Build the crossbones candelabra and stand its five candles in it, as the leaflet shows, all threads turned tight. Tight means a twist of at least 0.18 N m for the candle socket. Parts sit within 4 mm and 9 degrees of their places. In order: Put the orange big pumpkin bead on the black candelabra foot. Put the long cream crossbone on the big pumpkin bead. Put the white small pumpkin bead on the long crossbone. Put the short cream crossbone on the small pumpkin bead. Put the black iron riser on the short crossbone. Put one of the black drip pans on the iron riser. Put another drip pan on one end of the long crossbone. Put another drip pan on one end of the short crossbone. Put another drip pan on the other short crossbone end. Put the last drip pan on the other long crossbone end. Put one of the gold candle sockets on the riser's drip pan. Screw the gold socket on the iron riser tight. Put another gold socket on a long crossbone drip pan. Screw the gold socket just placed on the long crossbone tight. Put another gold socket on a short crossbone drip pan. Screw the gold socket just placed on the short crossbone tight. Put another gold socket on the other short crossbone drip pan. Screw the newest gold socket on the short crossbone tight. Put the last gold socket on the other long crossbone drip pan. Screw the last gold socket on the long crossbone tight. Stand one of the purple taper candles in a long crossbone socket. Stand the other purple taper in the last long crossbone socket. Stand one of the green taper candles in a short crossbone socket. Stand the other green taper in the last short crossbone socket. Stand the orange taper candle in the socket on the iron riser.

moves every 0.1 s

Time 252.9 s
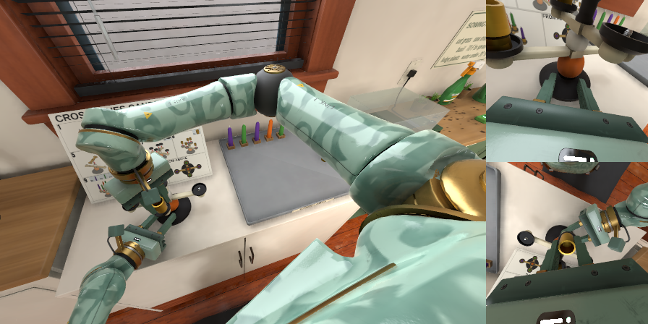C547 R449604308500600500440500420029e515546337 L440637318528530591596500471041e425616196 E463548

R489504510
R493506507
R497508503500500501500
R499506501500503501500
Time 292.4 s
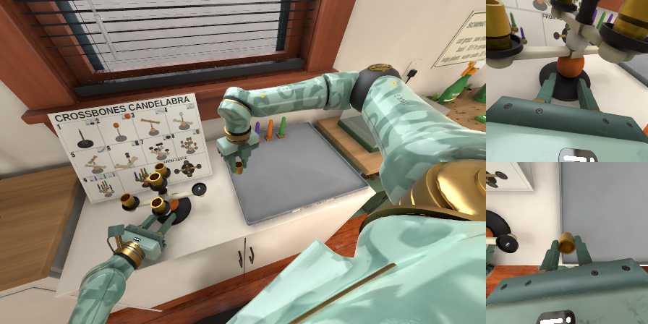C547 R496614345501600500585499553029e569548343 L440637318528530591596500471041e425616196 E463548

R454492482500481501500
R454493483500481501500
R454493483500481501500
R455493483500481500500
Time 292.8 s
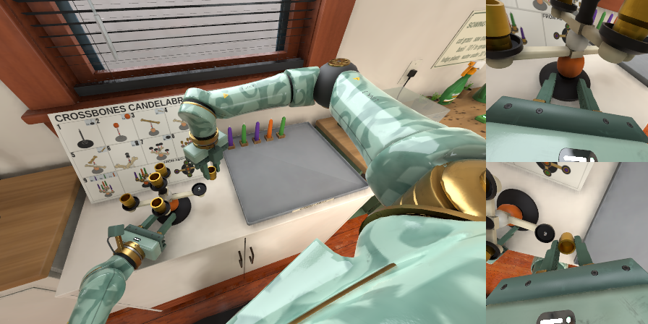C547 R475611337501600500565500576029e548546345 L440637318528530591596500471041e425616196 E463548

R461494486500484500500
R469497489500488501500
R482503493500492501500
R493507497
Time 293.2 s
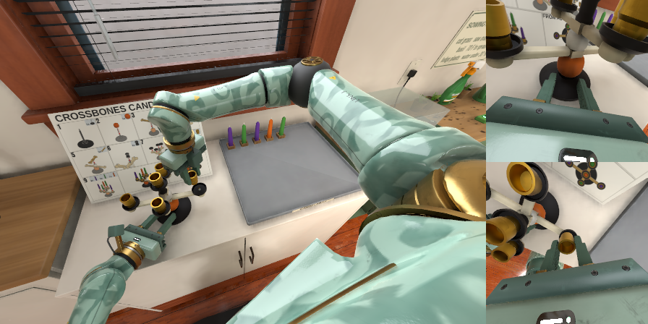C547 R464610333501600500552500585029e535545344 L440637318528530591596500471041e425616196 E463548

R497508500500499500500
R498506501
hold
hold
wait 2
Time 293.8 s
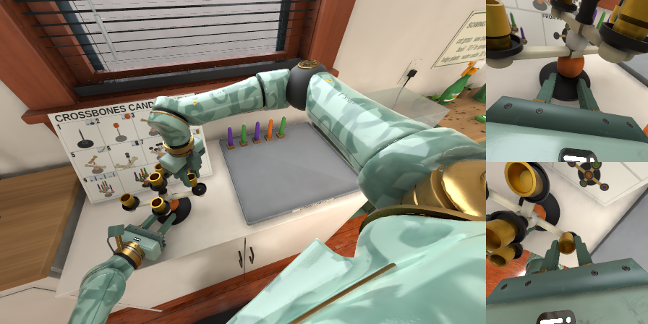C547 R463612333501600500552500586029e533546343 L440637318528530591596500471041e425616196 E463548

hold
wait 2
R504500499
R508501497
R510503496499500500500
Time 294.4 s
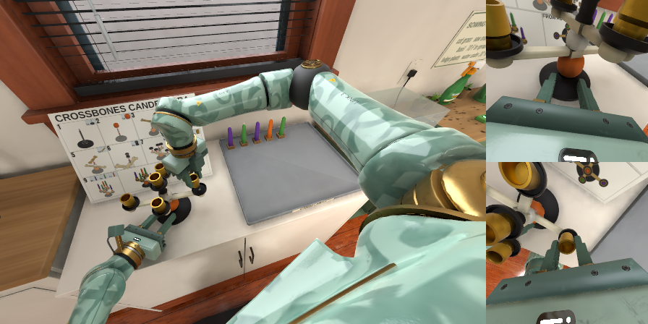C547 R466613332500600500552500586029e535546344 L440637318528530591596500471041e425616196 E463548

R509505496
R505506498
R502507500500501500500
R500505501500504500500
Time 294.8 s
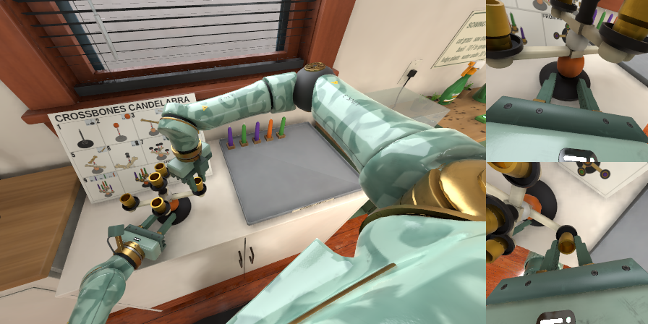C547 R468615331501600499553500585029e537547344 L440637318528530591596500471041e425616196 E463548

R500502501500507500500
R499502501500511500500
R499502500500513500500
R500503500499515500500
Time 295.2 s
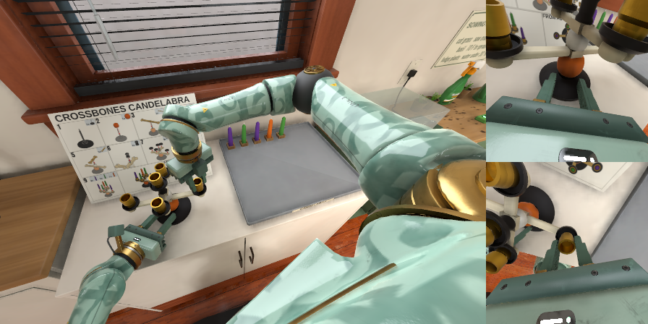C547 R468616331500600500567500574029e537549344 L440637318528530591596500471041e425616196 E463548

R500503500499516500500
R500503501500514500500
R500502501500511500500
R500501501500508500500
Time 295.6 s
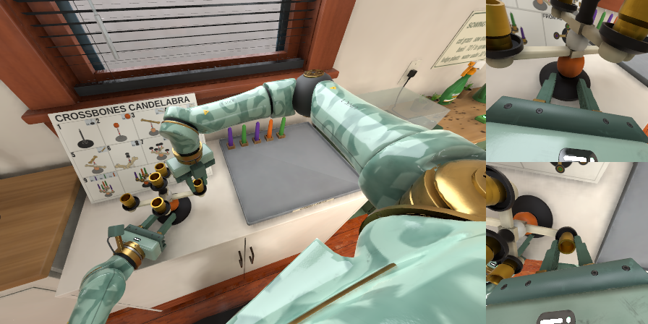C547 R468617331500600499580500560030e538551344 L440637318528530591596500471041e425616196 E463548

R500501501500505500500
hold
hold
R500501501500500500490
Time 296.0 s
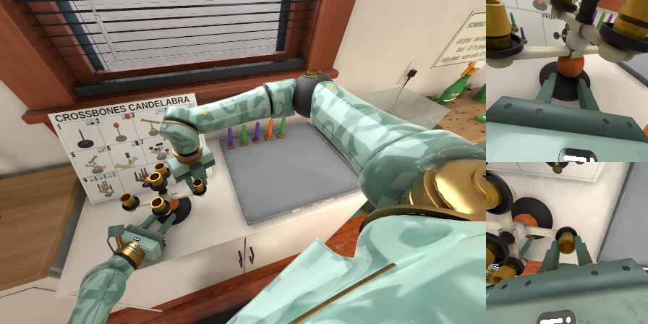C547 R468617331500600500582500557030e538551344 L440637318528530591596500471041e425616196 E463548

hold
R500501501499504500500
R500501501499523500500e502509499
R500501501499543499500
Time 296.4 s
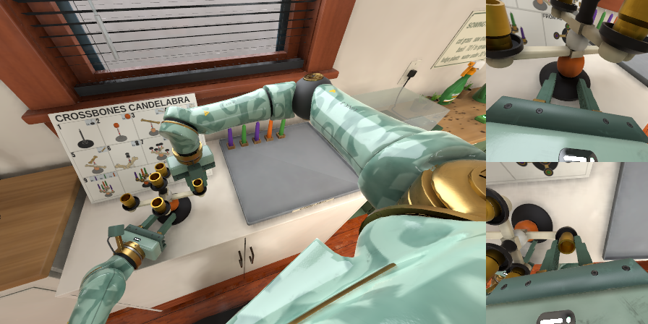C547 R468617331500600499593500536029e538552344 L440637318528530591596500471041e425616196 E463548

R500501501499552499500
R500501501500554500500
R500501501500554500500
R500501501499554500500e502516497
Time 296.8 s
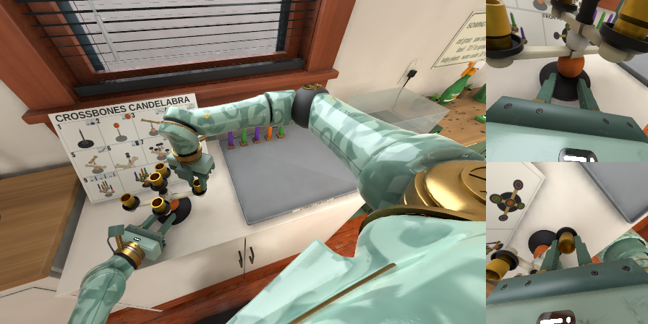C547 R467617331500600500590500457029e538557343 L440637318528530591596500471041e425616196 E463548

R500501502499554500500
R500501502499554499500
R500501502499554499500
R500501502499553500500e501516496
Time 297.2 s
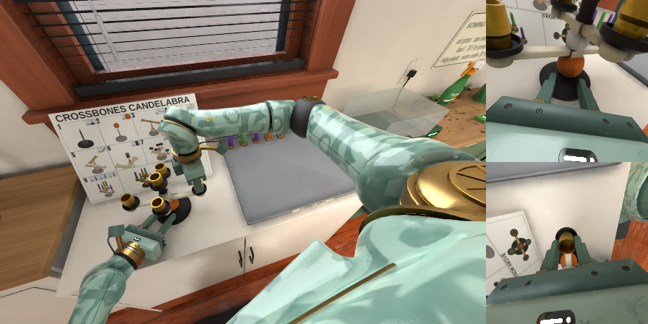C547 R467617331500600499540499408029e539564342 L440637318528530591596500471041e425616196 E463548

R501501502499553499500e501511497
R501500502499554499500
R501500502499554499500e500503499
R501500502499554499500e501498501
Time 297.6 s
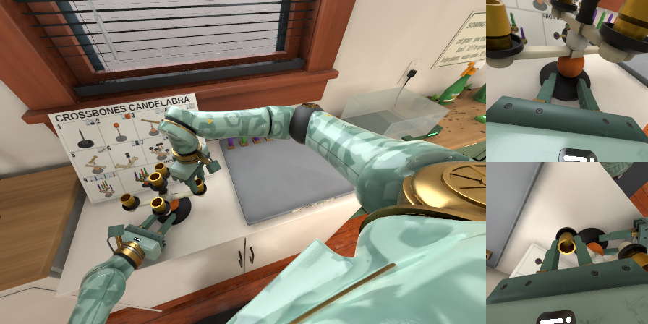C547 R467617331500600500452500412029e539567340 L440637318528530591596500471041e425616196 E463548

R501500502499554499500e501497501
R501500502499554499500e501499501
R501500502499554500500e501499501
R501500502499554500500e502498501
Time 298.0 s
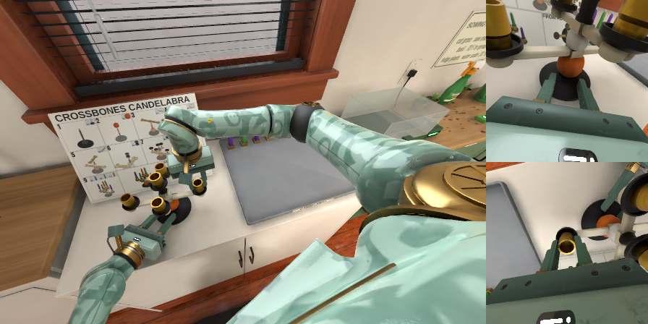C547 R467617331500600499406500466029e539567341 L440637318528530591596500471041e425616196 E463548

R501500502499553500500
R501500502499554499500e501502499
R501500502499554499500e501498501
R501500501500554499500e501497501
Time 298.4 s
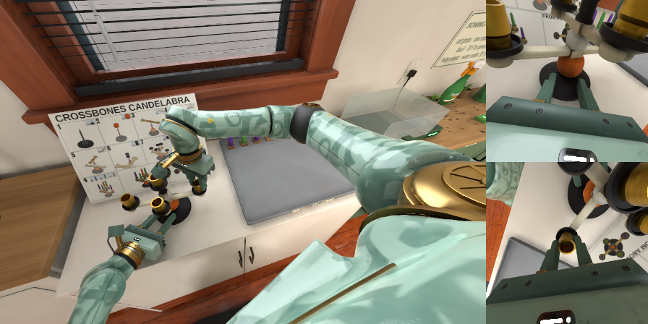C547 R467617331500600499416501554029e539567341 L440637318528530591596500471041e425616196 E463548

R501500501500554499500e501499501
R501500501499553499500e501500500
R501500501499553499500
R501500501499554499500
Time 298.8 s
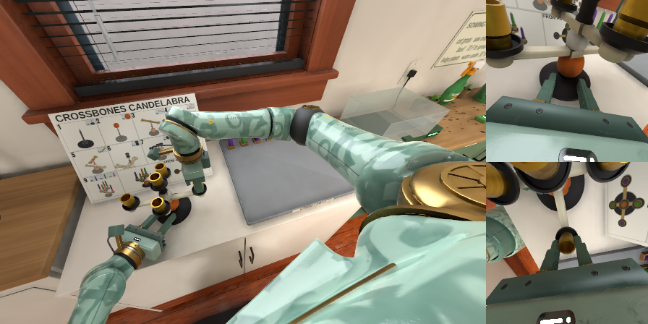C547 R468617331500600499482501598029e539568340 L440637318528530591596500471041e425616196 E463548

R501500501499554500500
R501500501499550500500
R501500502499531500500
R501500502499511500500
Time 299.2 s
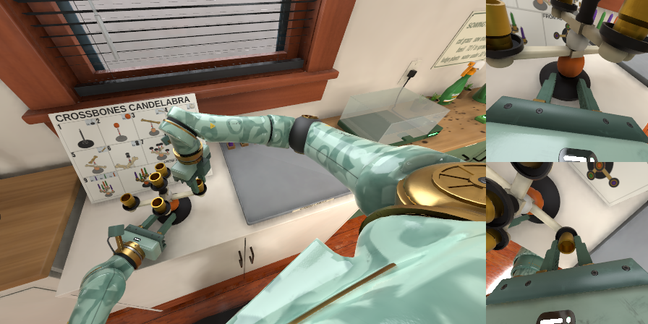C547 R468617331500600500539500592029e539574338 L440637318528530591596500471041e425616196 E463548

hold
hold
R500500502500500499510
R500499502500496499500
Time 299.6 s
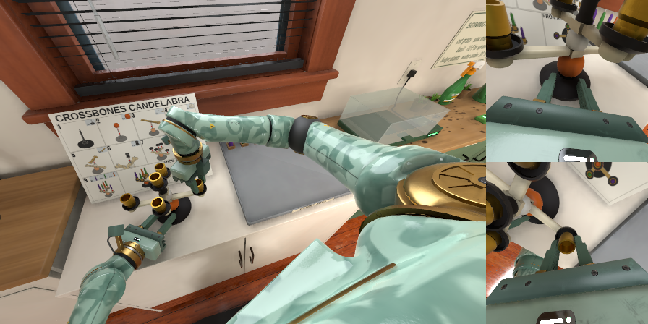C547 R468617331500600500539500592040e539574338 L440637318528530591596500471041e425616196 E463548

R499499502500477500500
R499500501500456501500
R499500500500447501500
R500500500500446500500
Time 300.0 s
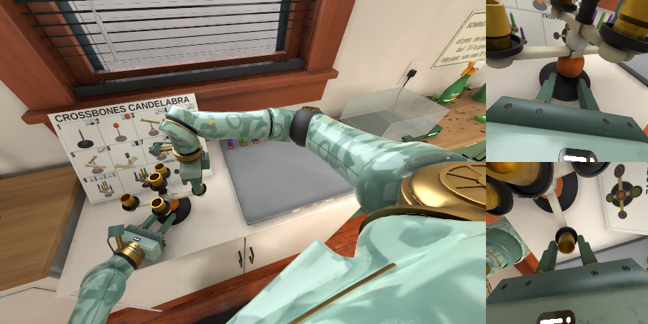C547 R467617331500600499486500599039e539569340 L440637318528530591596500471041e425616196 E463548

R500500501500446500500
R499500501500446500500
R499500500500447501500
R500500500500447501500
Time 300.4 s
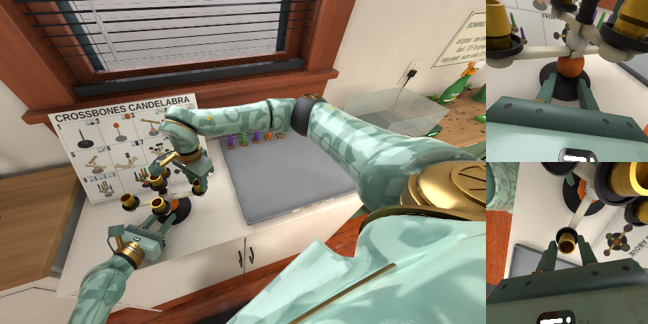C547 R467617331500600499413501549039e539562342 L440637318528530591596500471041e425616196 E463548

R500500501501446501500
R500500500501446501500
R500500500501446500500
R499500501500446500500
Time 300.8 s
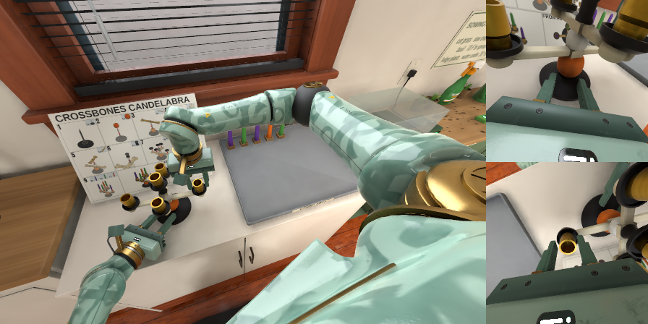C547 R468617331500600500405500469039e538556343 L440637318528530591596500471041e425616196 E463548

R499500501500446501500
R500500500500447501500
R500500500501447501500
R500501500501446500500
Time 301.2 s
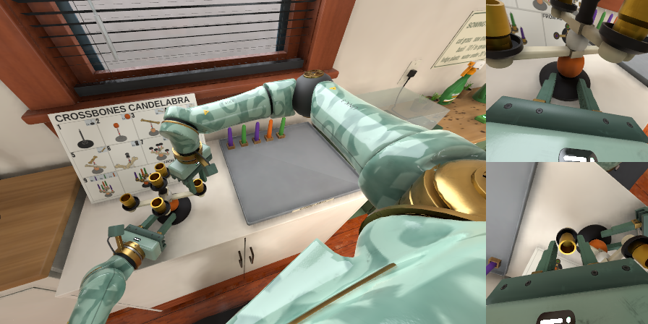C547 R467617331500600500448500414039e538551344 L440637318528530591596500471041e425616196 E463548

R500501500500446500500
R499500501500446501500
R499500501500446501500
R500500500500446500500
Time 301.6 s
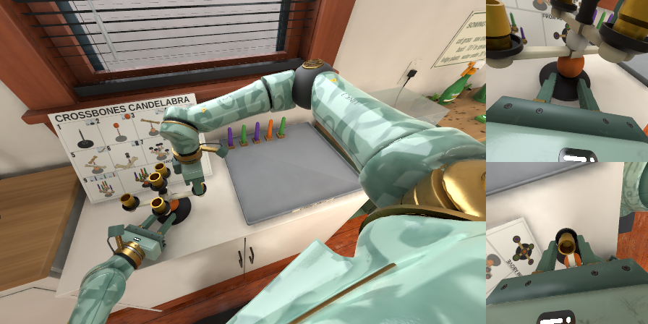C547 R467617331500600499538499407039e536546344 L440637318528530591596500471041e425616196 E463548

R500500501501447500500
R500500501501447501500
R500500500500446501500
R500500500500446500500
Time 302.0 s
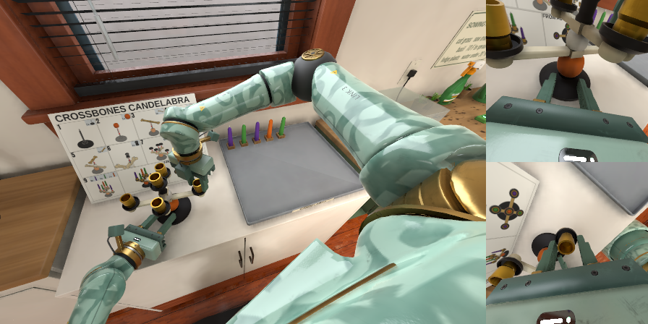C547 R468617331500600499593500464039e535541344 L440637318528530591596500471041e425616196 E463548

R499500501500446500500
R499500501500450501500
R500501500500469500500
R500500501500489500500
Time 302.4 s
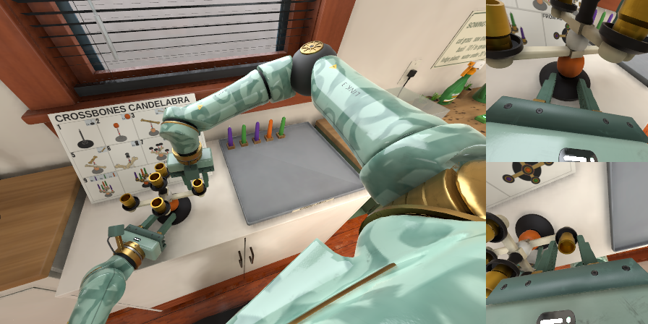C547 R467617331500600499598500521039e534538343 L440637318528530591596500471041e425616196 E463548

R500500501
hold
R500500500500501500461
hold
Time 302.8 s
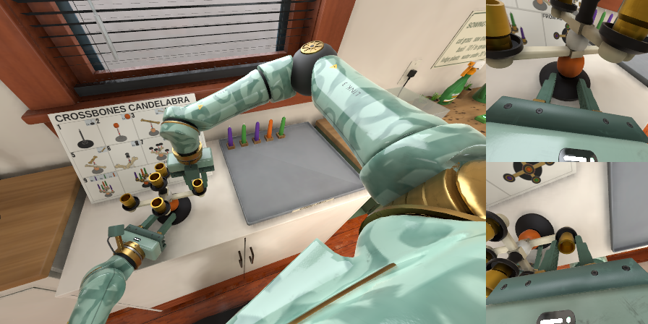C547 R467617331500600499598500522032e534538343 L440637318528530591596500471041e425616196 E463548

R500501501
R500501501
R500501501500504500500
R500501501500522500500
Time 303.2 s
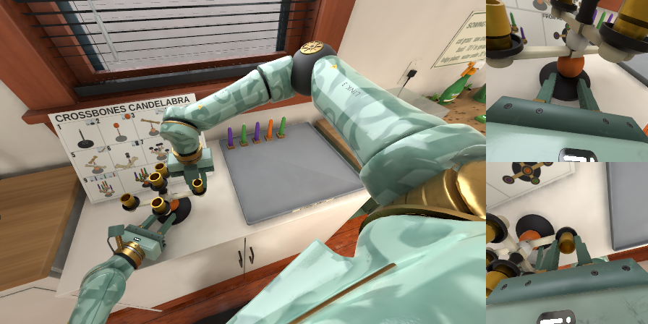C547 R467617331500600499599500515029e534538343 L440637318528530591596500471041e425616196 E463548

R500501501499541499500
R500501501499550499500
R500501501499552499500
R500501501499553499500
